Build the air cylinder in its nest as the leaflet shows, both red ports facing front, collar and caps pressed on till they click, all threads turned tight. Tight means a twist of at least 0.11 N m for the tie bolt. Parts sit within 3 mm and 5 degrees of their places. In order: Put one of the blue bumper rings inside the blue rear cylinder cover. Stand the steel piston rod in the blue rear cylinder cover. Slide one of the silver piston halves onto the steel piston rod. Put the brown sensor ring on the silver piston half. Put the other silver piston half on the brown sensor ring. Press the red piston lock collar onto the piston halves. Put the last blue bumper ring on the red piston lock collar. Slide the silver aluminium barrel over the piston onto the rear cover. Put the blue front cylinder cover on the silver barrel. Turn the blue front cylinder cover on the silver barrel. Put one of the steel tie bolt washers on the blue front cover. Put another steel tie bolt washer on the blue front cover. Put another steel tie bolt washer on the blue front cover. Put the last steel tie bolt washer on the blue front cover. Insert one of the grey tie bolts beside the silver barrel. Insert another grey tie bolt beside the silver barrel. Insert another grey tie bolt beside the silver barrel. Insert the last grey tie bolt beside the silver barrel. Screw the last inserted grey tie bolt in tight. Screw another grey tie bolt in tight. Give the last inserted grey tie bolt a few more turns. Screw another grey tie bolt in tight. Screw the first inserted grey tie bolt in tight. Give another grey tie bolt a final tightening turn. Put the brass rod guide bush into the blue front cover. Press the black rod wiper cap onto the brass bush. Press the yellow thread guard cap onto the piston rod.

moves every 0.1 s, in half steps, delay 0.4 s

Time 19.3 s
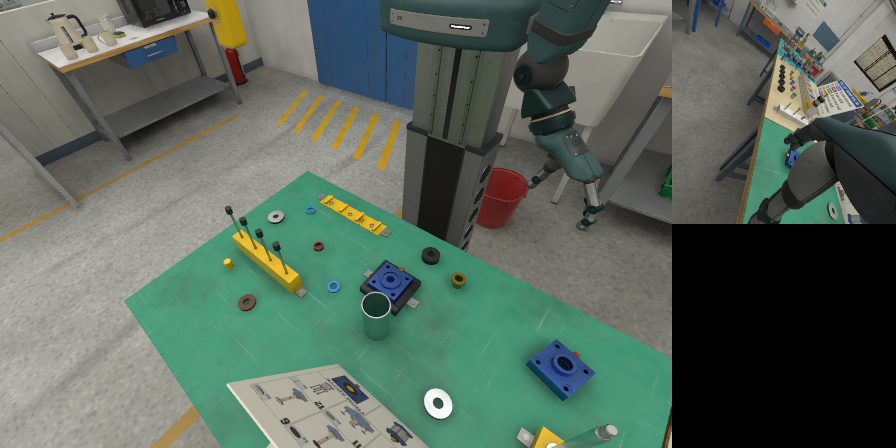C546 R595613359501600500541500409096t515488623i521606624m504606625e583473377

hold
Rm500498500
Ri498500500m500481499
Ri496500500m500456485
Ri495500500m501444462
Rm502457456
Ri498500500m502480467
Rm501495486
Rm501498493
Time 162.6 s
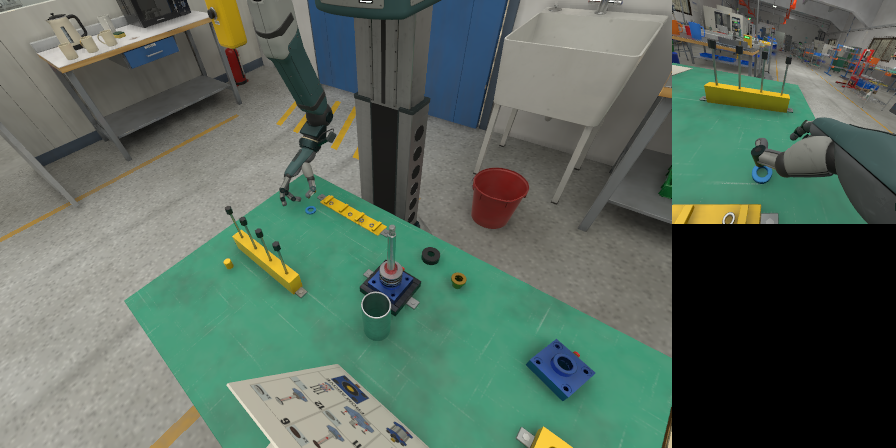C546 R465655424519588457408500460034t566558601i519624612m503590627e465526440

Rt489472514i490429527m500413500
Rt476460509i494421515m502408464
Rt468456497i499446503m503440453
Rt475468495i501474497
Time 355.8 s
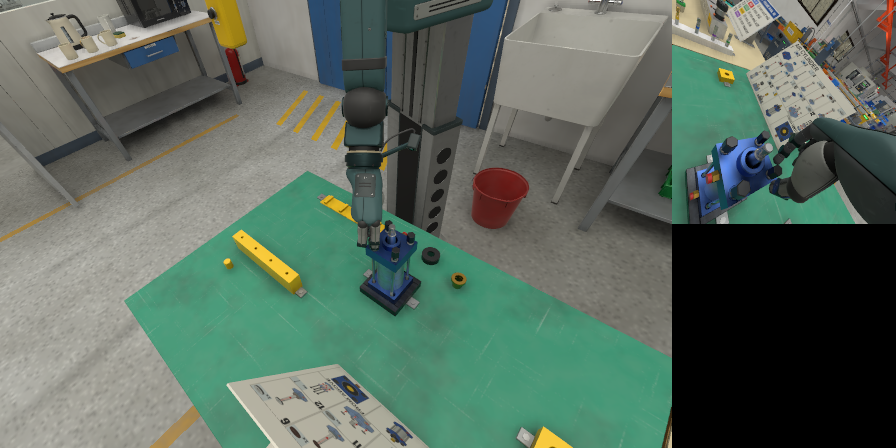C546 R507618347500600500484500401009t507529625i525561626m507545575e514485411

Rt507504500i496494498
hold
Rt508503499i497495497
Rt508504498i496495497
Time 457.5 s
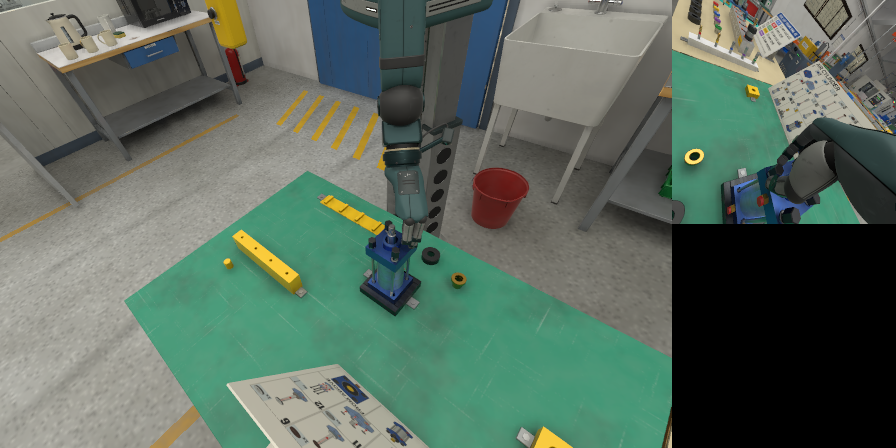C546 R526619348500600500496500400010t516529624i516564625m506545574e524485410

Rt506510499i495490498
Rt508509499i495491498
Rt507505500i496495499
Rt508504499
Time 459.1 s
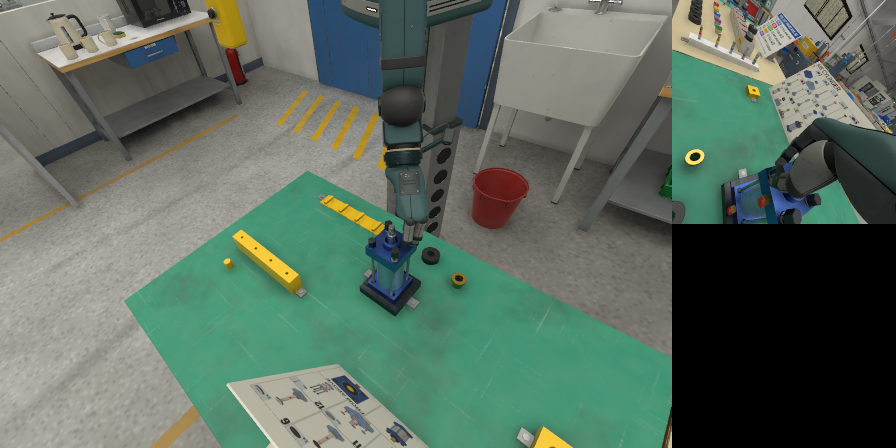C546 R526619348500600500496500400003t514534625i517559626m506545574e524485410

Rt486505500i512495500
Rt490507500i508493500
Rt498508499i502493499
Rt505510499i497491498
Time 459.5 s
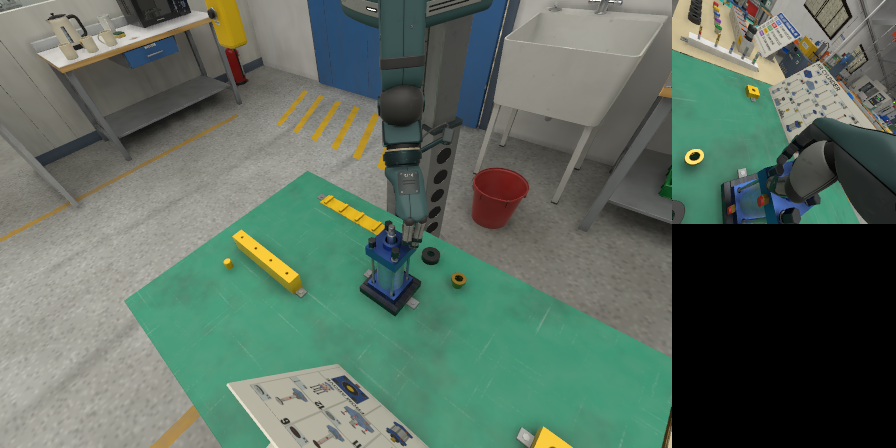C546 R526619348500600500496500400011t513529624i518564626m506545574e524485410

Rt508510499i495490498
Rt508505500i496494499
hold
Rt508504499i496495498
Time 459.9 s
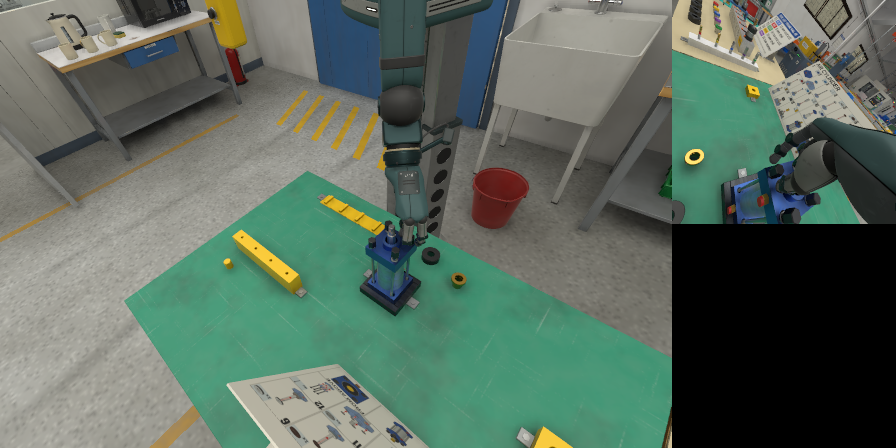C546 R526619348500600500496500400002t502535624i528558626m506545574e524485410

Rt509505498i496495497
Rt508505497i495495497
Rt508506497i496495497
Rt508507498i496494498
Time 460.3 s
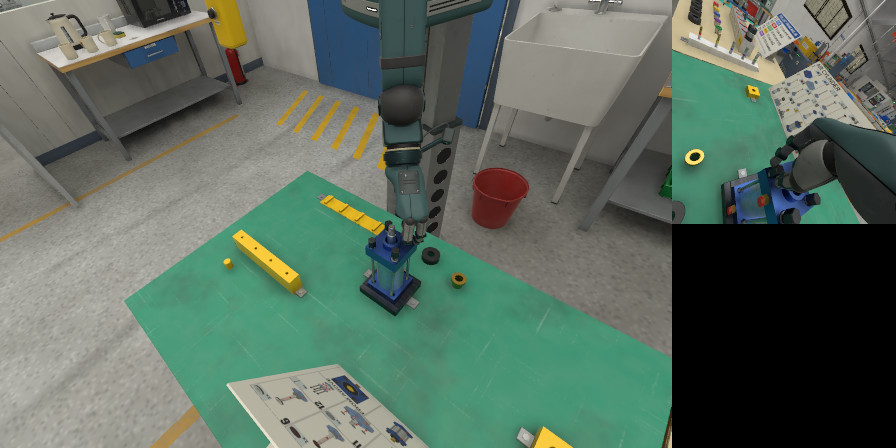C546 R526619348500600500496500400000t506537625i525555626m506545574e524485410

Ri497493498
Rt507508498
Rt504498500i498502500
Rt503495500i498505500
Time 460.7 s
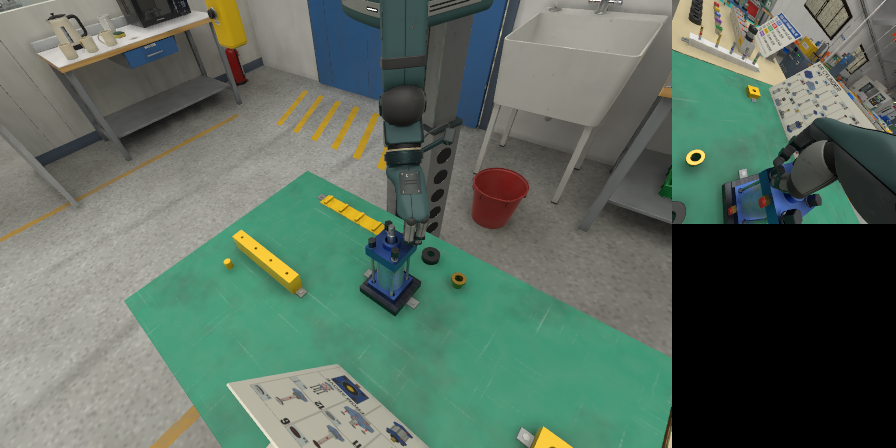C546 R527619348500600500496500400001t511535624i520557626m506545574e525485410

Rt502494500i498506500
Rt497496500i503504500
Rt491500500i508500500
Rt487504500i512496500
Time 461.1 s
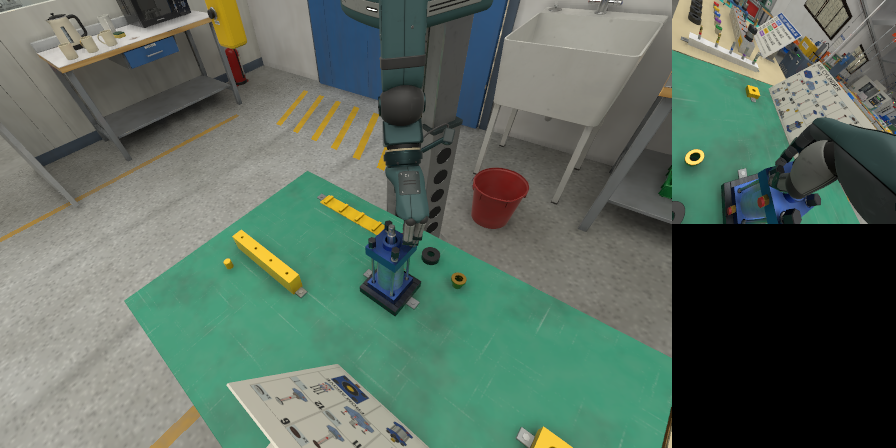C546 R526619348500600500496500400005t515533625i516560626m506545574e524485410

Rt488507500i511494500
Rt495508499i505493499
Rt503509499i499491498
Rt508510499i495490498
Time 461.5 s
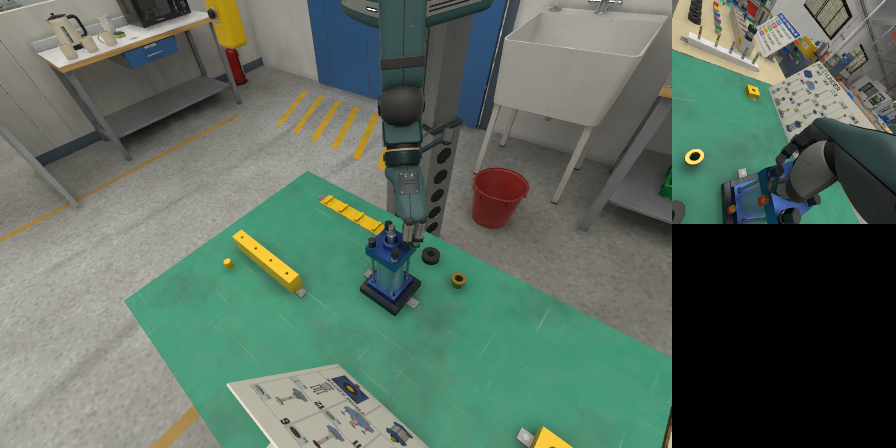C546 R526619348500600500496500400010t510529625i521564626m506545574e524485410

Rt508506500
Rt507504500i496495499
Rt507504499i496496498
Rt508505499
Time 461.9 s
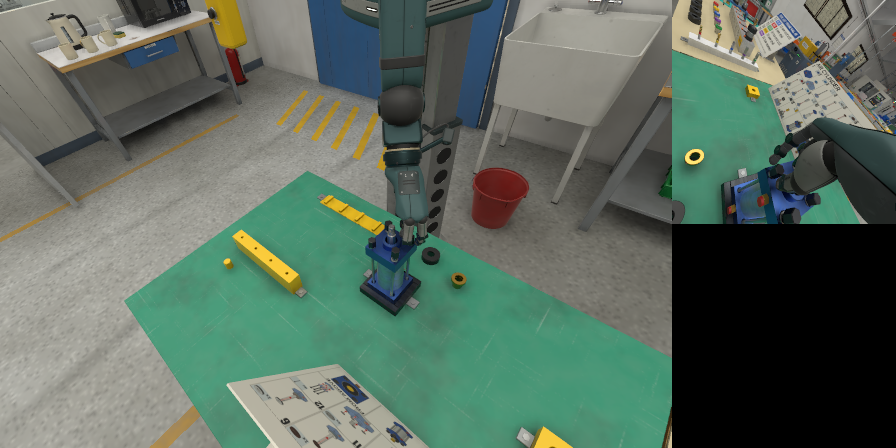C546 R526619348500600500496500400000t503537624i528556625m506545574e524485410

Rt508505498i496496498
Rt508506498i496496498
R496500500t508506497i495495497
Rt507507497i495495497
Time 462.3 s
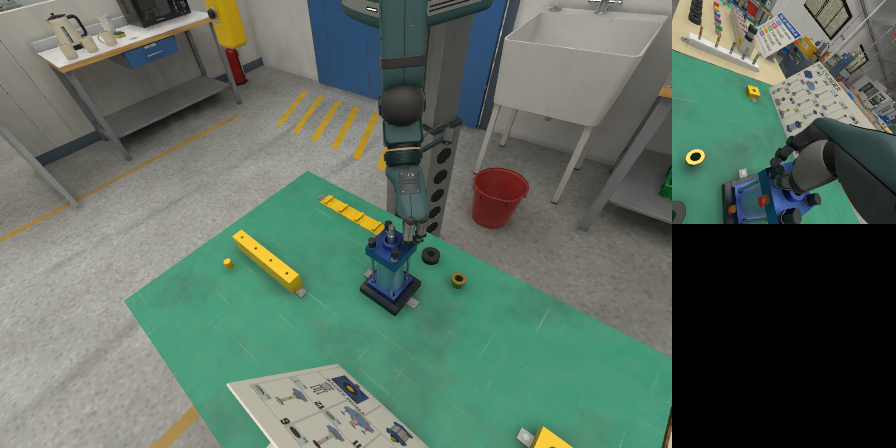C546 R526619348500600500496500400000t508536625i524555626m506545574e525485410

Rt506507497
Rt499495501i497506502
Rt498492501i498509502
Rt498490501i499510502
